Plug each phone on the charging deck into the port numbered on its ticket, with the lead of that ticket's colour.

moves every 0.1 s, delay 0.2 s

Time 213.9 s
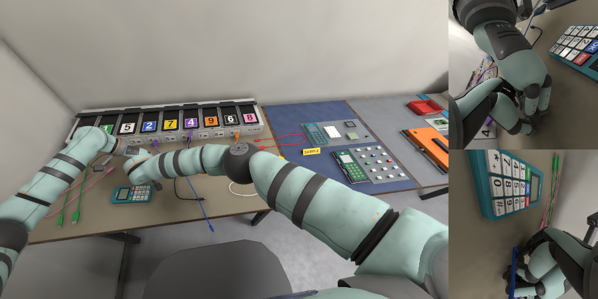C555 R426640329507571570403522488000t515530591i516544592m506536561e513576293 L426643332498599510401500487016t514481591i514441591m505464562e390593256 E491546

Ri500499500 Li500499501
hold
hold
Lt500496501i500504501
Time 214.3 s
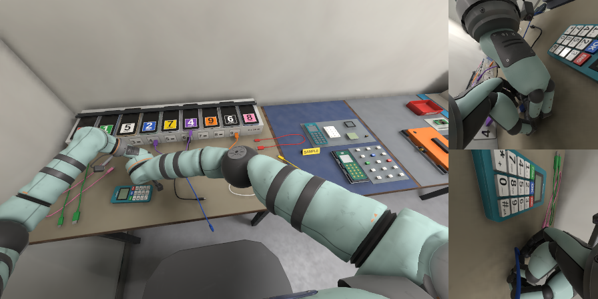C555 R426642330506573568403521487000t514530590i516544591m506536561e512577292 L426643332498599511401500487016t514481590i514441591m505464562e390593257 E491546

hold
Lt500496500
Lt500497500i500505500
Li500505500
Lt500498500
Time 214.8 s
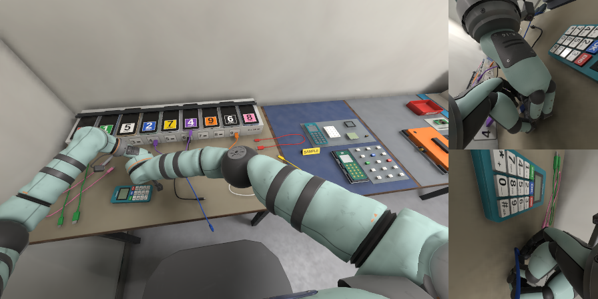C555 R425642330506573568403520487000t514530590i516543591m506536561e511577292 L426643332499599511401500487011t514477591i514443592m505464562e390593257 E491546

Lt500498500i500505500
Lt500498500
Lt500498500i500505500
Lt500497500i500505501
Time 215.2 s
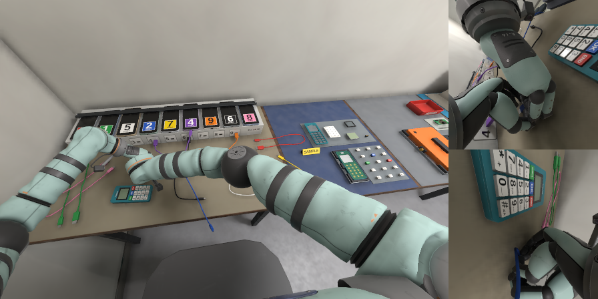C555 R425642330506573568403520487000t514530590i516543591m506536561e511577292 L426643332499599511401500487007t514475591i515446591m505464562e390593257 E491546

hold
Li500505500
Lt500501499i500501499
Lt501498498i501503498m500500499
Lt501495497i501506497m500500498
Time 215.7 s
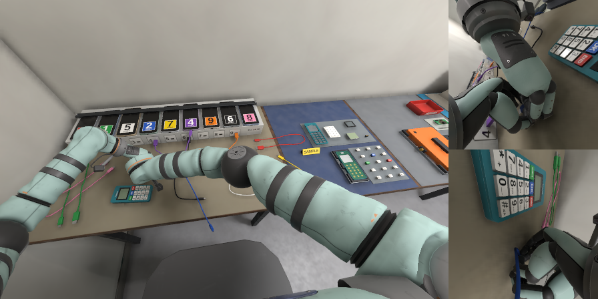C555 R425642330506573568403520487000t514530590i516543591m506536561e511577292 L426643333499599511401500487003t514473591i515450592m505464562e390593257 E491546

Lt501493497i501507497m500500497
Li501507497
Li501507497m500500497
Lt500493497
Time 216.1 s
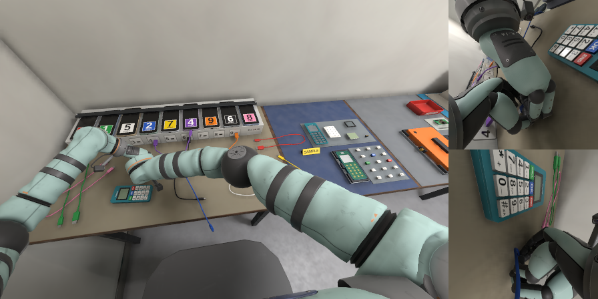C555 R425642330506573568403521487000t514530590i516543591m506536561e512577292 L426643332498599511401500487002t515472590i515451591m505464560e390593257 E491546

Lm500500497
Li501508497
Rt501500500i500502500
Rt500495501i499508501m500500501 Lt501493497m500500497
Rt500490501i498515500m500500502
Rt500488502i498517501
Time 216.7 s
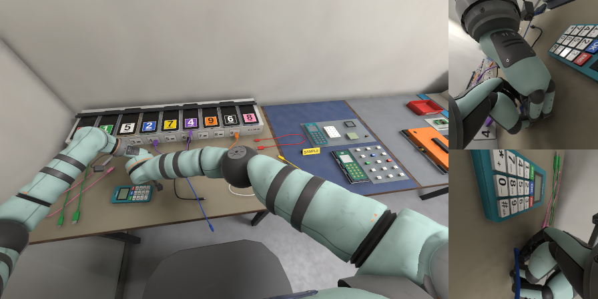C555 R425642330506573568403521487000t514530590i516543591m506536561e512577292 L426643332499599511401500487002t515472590i515451591m505464556e390593257 E491546

R501501498t500489501i498518501
Rt500495500i498516502 Lm500499499
Ri498515502
Ri498514503
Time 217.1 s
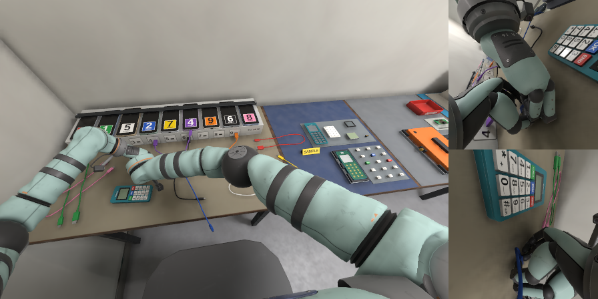C555 R426642330506573568403520487013t514519591i515553589m506536562e512577292 L426643332498599511401500487002t515472590i515451592m505464554e389593257 E491546

Rt500501499i498513503
Ri498512504
Ri498512504
hold
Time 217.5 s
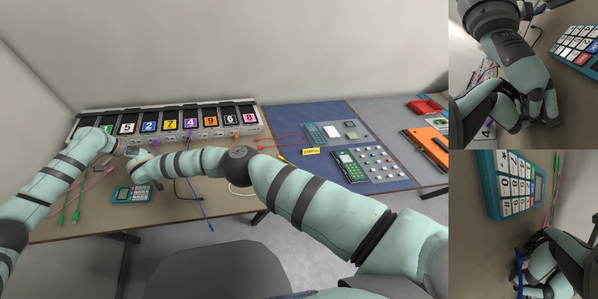C555 R426642330506573568403520487018t514518591i514560589m506536562e512577292 L426643332498599511401500487002t515472590i515451592m505463553e389593257 E491546

R499501498i498511504
R499499497i498511504
R500496494i498510504
R502491491
R506485488500500501500i499504502
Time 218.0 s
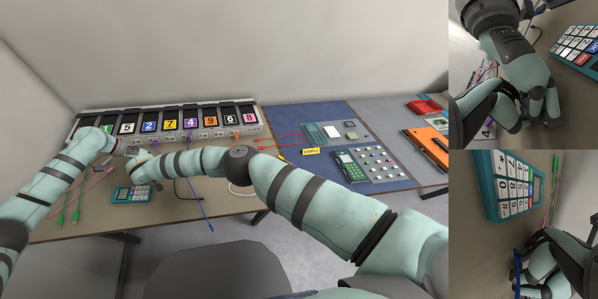C555 R426641329506573568403520487019t514518590i513565592m506536562e512577293 L426643332498599511401500487002t515472590i515451592m505463553e389593257 E491546

R511479488500500503500i501494499 L500498499
R514477489500500504500i502490498e521492518 L500495499
R515478490499501505500i502491497 L501491499
R513483493499500504500i501495498 L501485499
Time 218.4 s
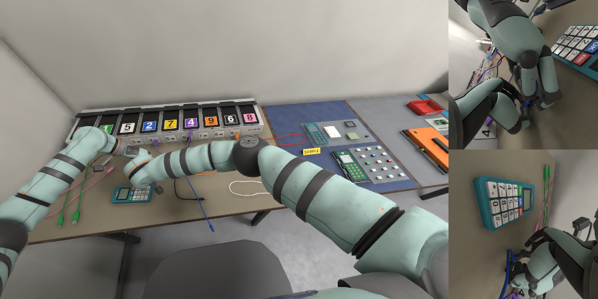C555 R429634324504573568402517487021t514518590i513568594m506536562e518575297 L426643332498599511401500487002t515472590i515451592m505463553e390593256 E491546

R509489496500500502500 L501478499
R506491501500500502500 L501472500
R504491507500500504500 L501468500
R504488516501500505500 L504469503
